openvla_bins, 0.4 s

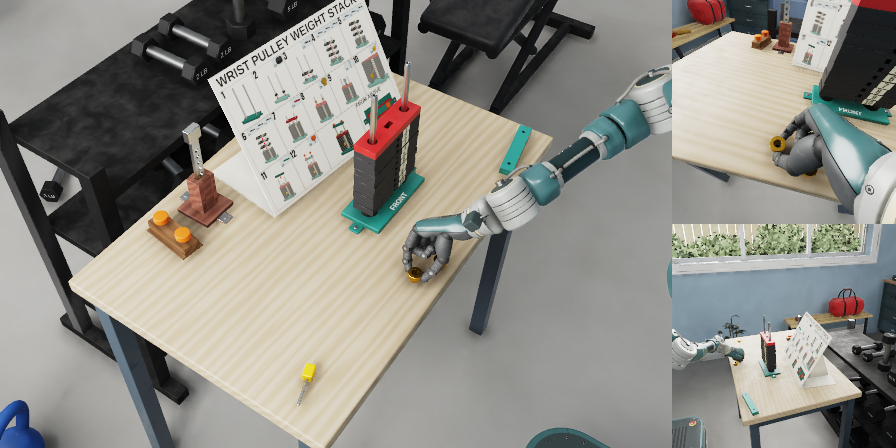R 150 86 1383, -31 86 40, -77 -48 43, 9, tips 15 30 124, 15 64 125, 6 44 71, -10 40 62, -21 39 56. Base. Camera 1108, 0 -67 -75

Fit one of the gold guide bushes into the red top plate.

129 125 125 128 128 128 0 129 129 128 128 127 127 128 128 126 128 128 126 128 128 127 128 128 128
